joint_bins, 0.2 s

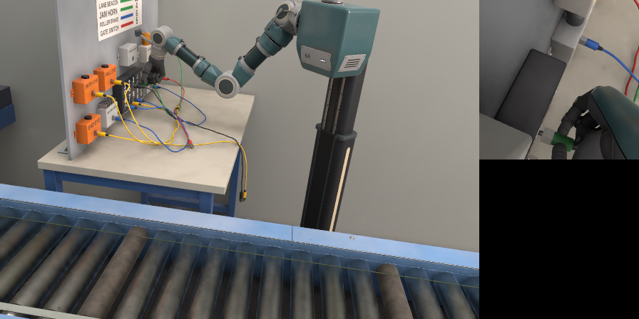R joints 24 25 46 87 -8 -104 89, 427 -603 970, 56 12 -82, -59 -64 -50, 1, tips 16 37 106, 18 60 108, 7 45 63, -10 43 56, -22 42 51. Torso joints 804. Base. Camera 1139 988 1486, -56 -71 -43, -81 58 9

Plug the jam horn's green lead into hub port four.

130 129 127 124 128 130 128 1 128 128 128 128 128 128 128 128 128 128 128 128 128 128 128 128 128 128 128
